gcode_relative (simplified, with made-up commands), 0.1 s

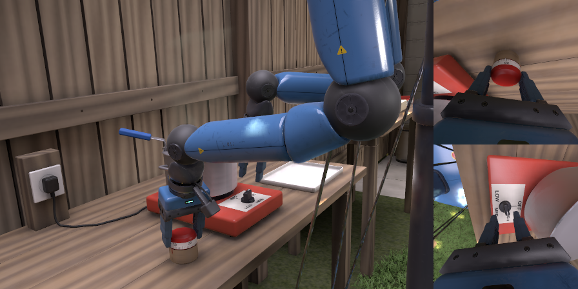R 298 -71 130, 20 -7 -98, 98 5 19, 34. L 365 152 54, 25 -18 -95, 57 82 0, 61. Base. Camera -75 762 423, 48 -85 -23, -88 -48 -6

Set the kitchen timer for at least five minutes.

T2 G91 G1 X0.0 Y0.1 Z-0.7 A0.0 B0.0 C0.0 S82.6
